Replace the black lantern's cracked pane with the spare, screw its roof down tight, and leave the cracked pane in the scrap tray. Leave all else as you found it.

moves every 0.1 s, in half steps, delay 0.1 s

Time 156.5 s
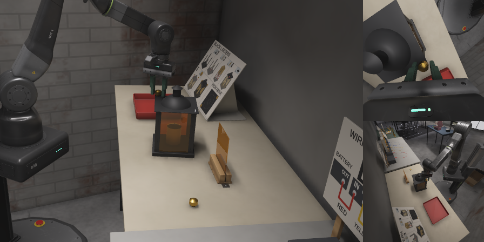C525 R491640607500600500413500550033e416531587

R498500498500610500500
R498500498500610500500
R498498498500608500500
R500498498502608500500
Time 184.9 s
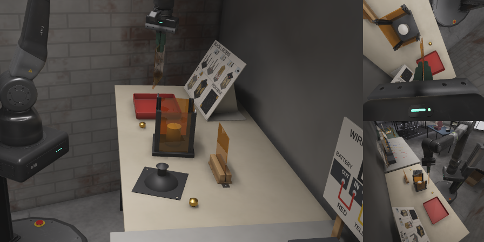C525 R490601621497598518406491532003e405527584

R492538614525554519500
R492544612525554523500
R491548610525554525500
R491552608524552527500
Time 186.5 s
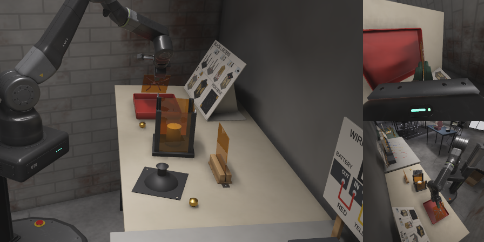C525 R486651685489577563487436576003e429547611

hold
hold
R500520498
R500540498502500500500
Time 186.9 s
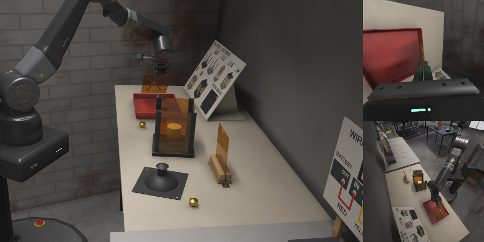C525 R486651685489577563487436576003e429547612

R500542498
R498532498500500500529
R498516498
R498504498
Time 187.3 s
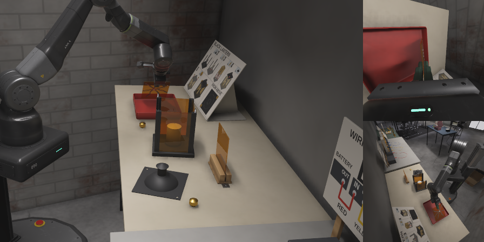C525 R486660685489577563487436576003e433551614

hold
hold
hold
R500500496
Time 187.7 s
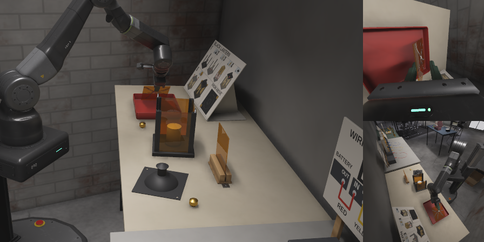C525 R486660685489577563487436575032e433551614

R502514480
R506530463
R507540455
R505546455
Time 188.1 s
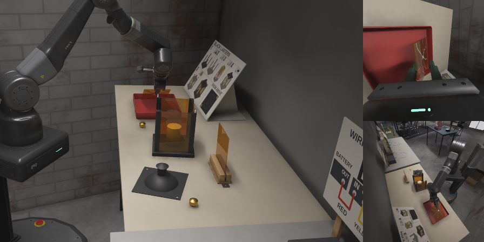C525 R487665680489577563487436575032e436552612

R503550461
R504548469
R503540477
R502530482
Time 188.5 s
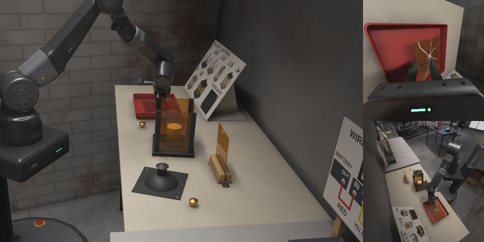C525 R488676672489577563487436575032e442557611

R500514482
R500500482
hold
R500496496
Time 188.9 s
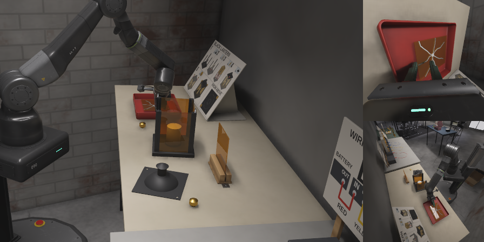C525 R489679669489577563487436575032e443558610

hold
hold
R499476490
R502452482500498498500
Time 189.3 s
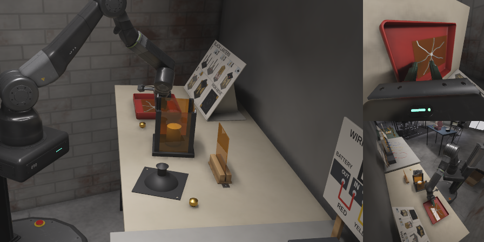C525 R489678668489577563487436575032e442556609

R508430469499496488500
R515418456497494476500
R523412439493490463500
R535414425488486449500
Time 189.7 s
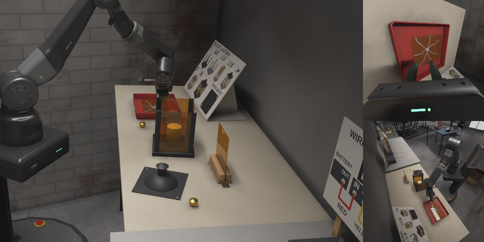C525 R492662660497579562476439576032e433544600

R546424414483484440500
R553432407476482434500
R559440402469478431500
R560446398463476432500
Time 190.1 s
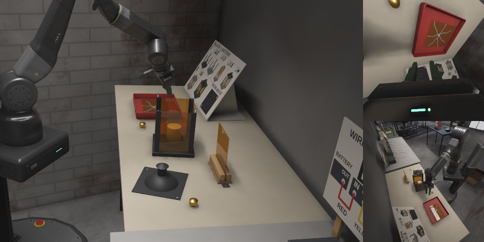C525 R503646641527582551444470577032e420534590

R560454394460476438500
R560458394457472447500
R560462394457468459500
R559470392458466471500
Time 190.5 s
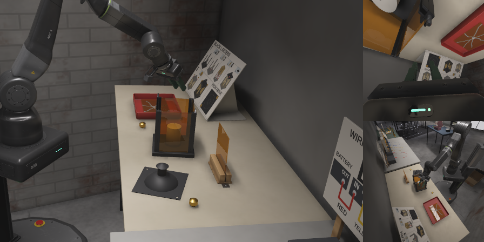C525 R516636618552577536426520564032e415530583

R557476390456466483500
R555480388453466498500
R553486389451464512500
R551492387453464524500
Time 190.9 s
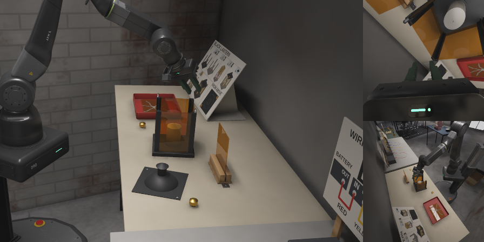C525 R528631594550583523415543530032e422533577

R549498389458464533500
R549500389464466539500
R549506389473470542500
R545512394481474541500
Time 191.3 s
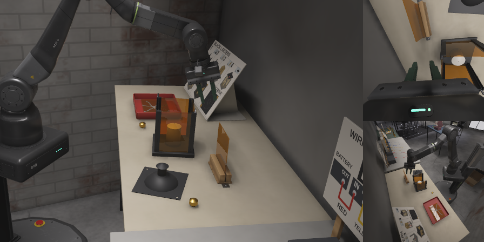C525 R540630570522597507403523494032e443545572

R543524404488482532500
R535532421494492521500
R520534453497498510500
R508528481
